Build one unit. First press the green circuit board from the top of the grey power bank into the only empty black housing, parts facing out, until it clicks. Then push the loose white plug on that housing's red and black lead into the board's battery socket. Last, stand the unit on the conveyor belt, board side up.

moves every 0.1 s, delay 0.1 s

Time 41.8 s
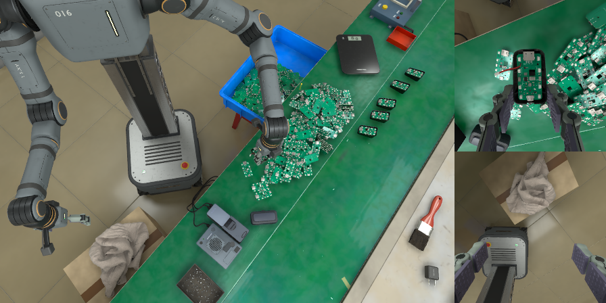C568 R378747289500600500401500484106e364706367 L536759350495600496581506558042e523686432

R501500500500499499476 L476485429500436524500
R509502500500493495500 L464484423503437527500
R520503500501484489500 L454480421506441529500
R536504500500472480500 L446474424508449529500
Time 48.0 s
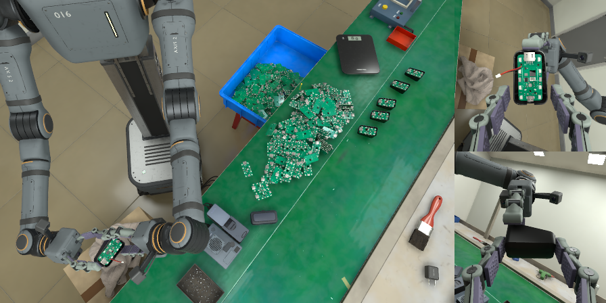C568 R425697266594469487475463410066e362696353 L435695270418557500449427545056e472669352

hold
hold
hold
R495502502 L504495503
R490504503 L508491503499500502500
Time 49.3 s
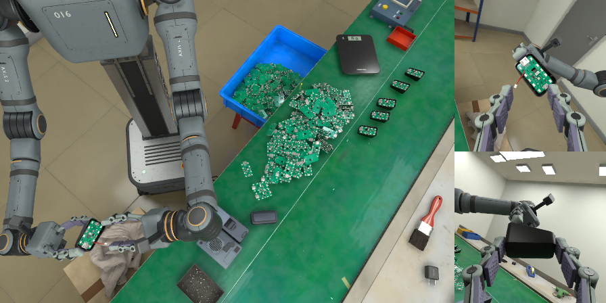C568 R415686274592461505491468406066e357696353 L435683275406532495480455587042e476678357

R486477526500480494500 L496485523458514511500
R487484522497483497500 L497492521462511510500
R489490518495487499500 L497497517469509508500
R491494514495491500500 L498499513476507506500
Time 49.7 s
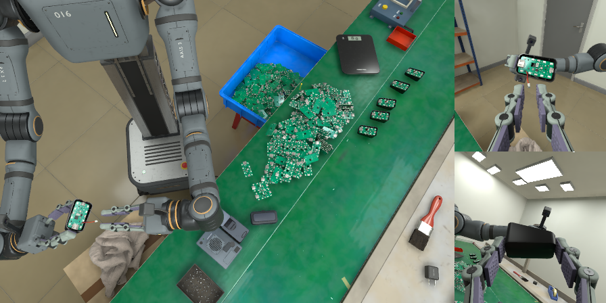C568 R411679282586456524510468406066e356694350 L434678282402518497497499600016e476685362

R495496509496495500500 L498499508485504503500
hold
L499499503497501500500
L500499502
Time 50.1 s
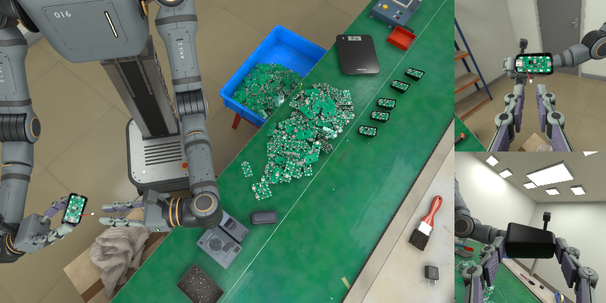C568 R409678285585457531515464408066e356692348 L433678284401514499501516599016e476688363

hold
hold
R499494504500500498500 L499494503500501503500
R498490505500500496500 L499489504501502506500
R497483507500500492500 L497481506501503510500
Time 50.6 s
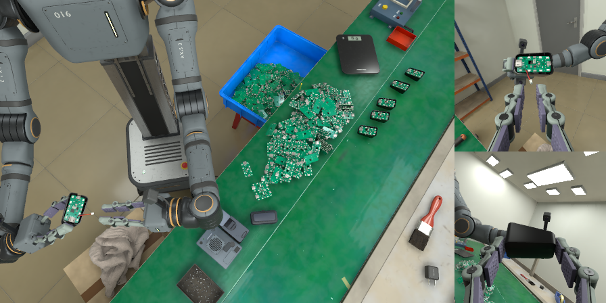C568 R409678285585457531515464408066e356692348 L433678284401514500502517599016e476687363

R497478509500500488500 L496474507502505513500
R497470512499501485500 L495466509501508518500
R498464515498502483500 L494461511501510523500
R500462517497503483500 L495458512500511527500
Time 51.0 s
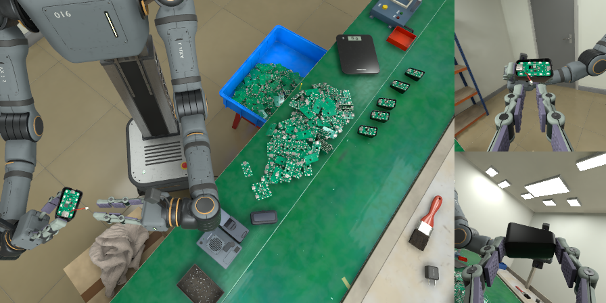C568 R408672287579447531511462408066e357694351 L432671286400500505505515599016e476686362

R502462518496503483500 L496459513500511528500
R504466516496502485500 L498464513500510526500
R505471513496501488500 L500470512501508523500
R506478510496500491500 L501478509501506518500
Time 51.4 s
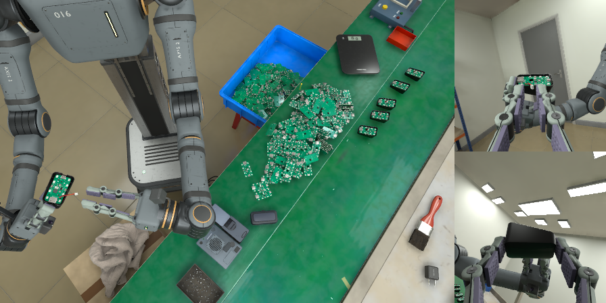C568 R408660292570435531500458409066e359698356 L431658289406471517512518598016e473684360

R505485507497500493500 L501485507501504513500
R503491505 L500491505500503508500
hold
hold
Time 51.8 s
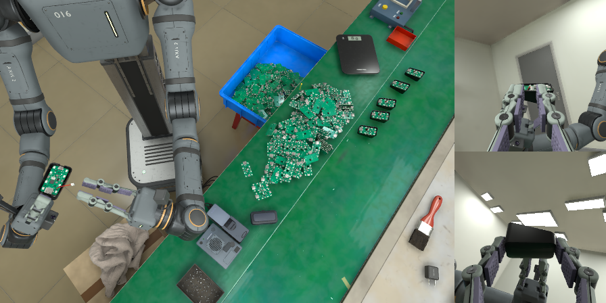C568 R410654294563430533496455411066e362699356 L431652291413455522515519597016e470684360

L500498502
hold
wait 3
R500499501
hold
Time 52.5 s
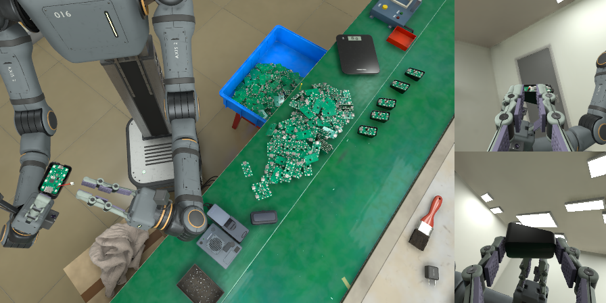C568 R410654294563430533496454411066e363699356 L431652292414454523515520597016e470684360

hold
hold
R503494499502502498500 L500493499502500503495
R505489495504504494500 L501486495504500506500
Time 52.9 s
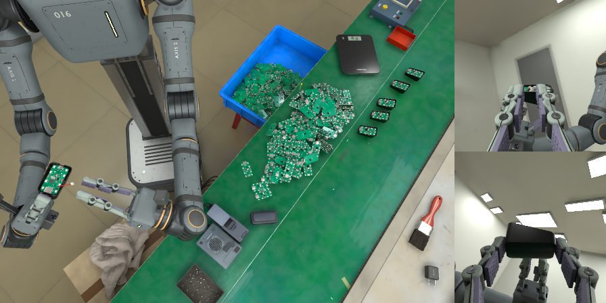C568 R410654294563430533496454411066e363699356 L431652292414454523515520597016e470684360

R510481490506507490500 L502477489508500510500
R513476487507509486500 L503471486510501513500
R514475488505510485500 L502470486510501515500
R513479490503510486500 L500473490507501514500
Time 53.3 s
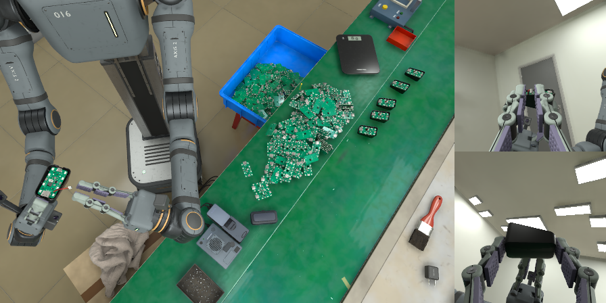C568 R413649291558423526487460409066e366699357 L431646288419445519514514598011e469682359

R511485494502508490500 L498480495505500512500
R509491497501506494500 L497487498503500508500
R506495499
hold
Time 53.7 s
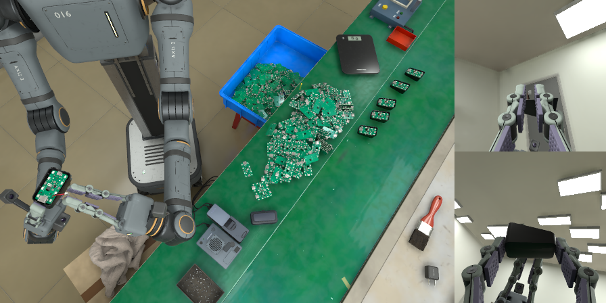C568 R417644288549415518473465410066e372699358 L431639285428433516513509599011e466681358

R501498501 L499498502500500501500
hold
hold
hold
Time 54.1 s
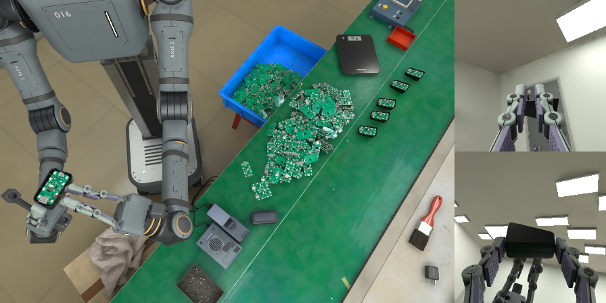C568 R418643288549415517471466411066e373698358 L431638285429431516513509599011e466681358

L500499502500500500489
hold
L501499501
hold
hold
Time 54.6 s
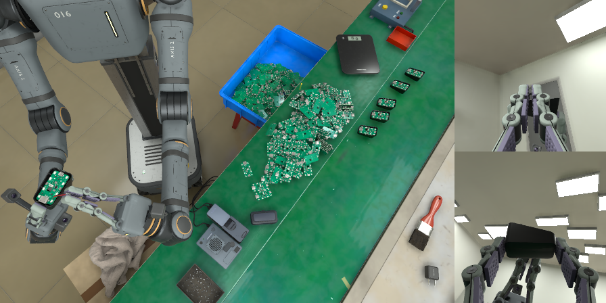C568 R418643288549415517472466411066e373698358 L431638285429431515513509599003e466681358

hold
L500499503
hold
hold
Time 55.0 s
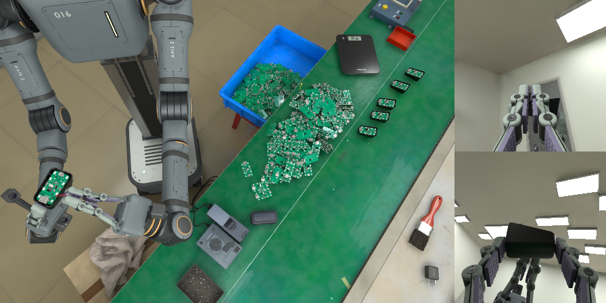C568 R418643288549415517472465411066e373698358 L431638284429431515513509599002e466681357

hold
R499502501501499503500 L500503502499499497500
R499506501502498506500 L500507503498499494500
R496513502502496509500 L498515505496498488500
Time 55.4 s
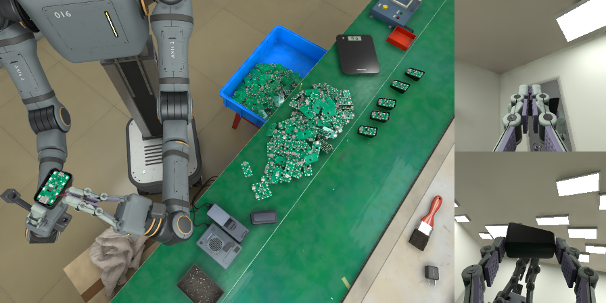C568 R417644288550415517473466410066e372698358 L431639285428432515513509599002e466681358

R493519503502495512500 L494522507495497483500
R491527503502493516500 L492530507493496477500
R490533502502492518500 L491537507493495473500
R493538499503492520500 L493541505493494470500
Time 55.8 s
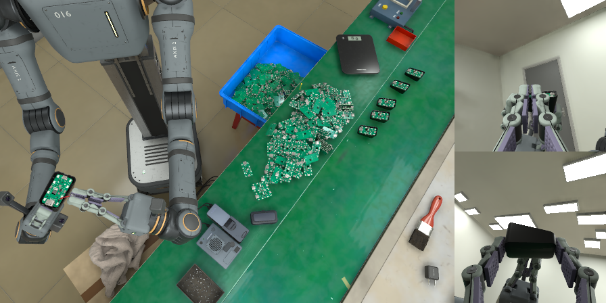C568 R415651288561423518483465408066e368700358 L429647286416449516511512599002e468682358

R496541497503492521500 L495544502495494468500
R499543495502492522500 L499547500497493468500
R502544494501492523500 L500549499498492470500
R504546493499493525500 L502551498497491472500
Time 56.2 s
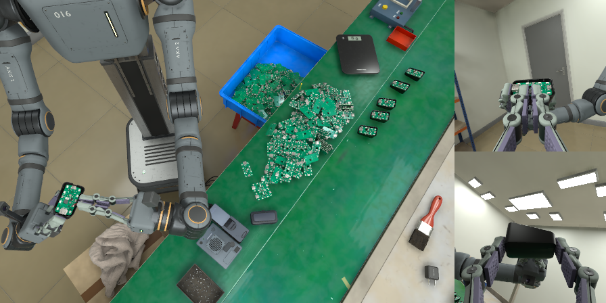C568 R414665286575438522500466406066e361698356 L428661286402481511509514599002e472683360

R506547493496495527500 L503553497495492473500
R507551490491500527500 L504558492489495473500
R508556486486507526500 L505562485483498473500
R513558480484514521500 L509562476479502469500
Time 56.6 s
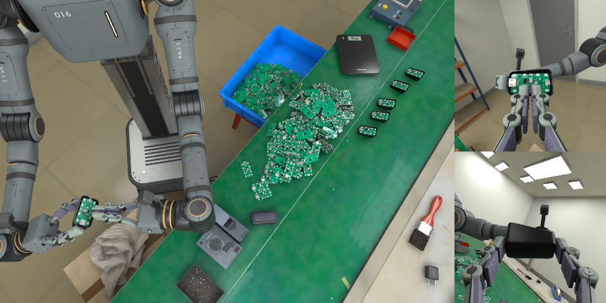C568 R415682283589463528513463408066e358692349 L429680284401512503506520598002e473687362

R519558476485519516500 L515559470478504464500
R527553476490522510500 L522550468481505458500
R534546478496523507500 L528542470484505456500
R539537482503522506500 L532533476488504456500
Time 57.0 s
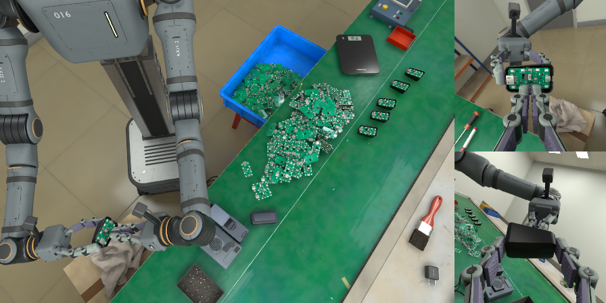C568 R421701274598482512502452412066e359690347 L435699274413550501522536591002e473678356

R540530486508520507500 L534527481492502458500
R539526490513516510500 L533524487495498461500
R537524493516511514500 L531525492496495465500
R535524496518508518500 L529528496497493470500
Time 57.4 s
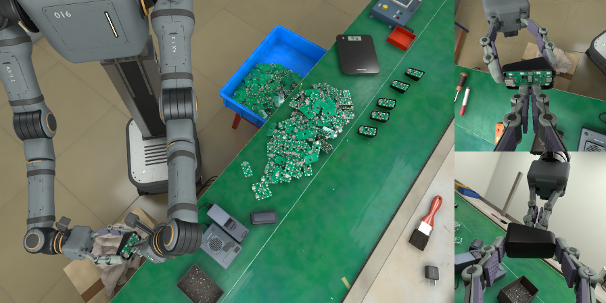C568 R433712270599492491488460409066e364696353 L446709268445583497538529588002e470668351

R532524497517505521500 L527531498497492475500
R528524496515504522500 L524531497497492480500
R524522494512504522500 L520529496496494484500
R517517494509504519500 L514523495496496488500
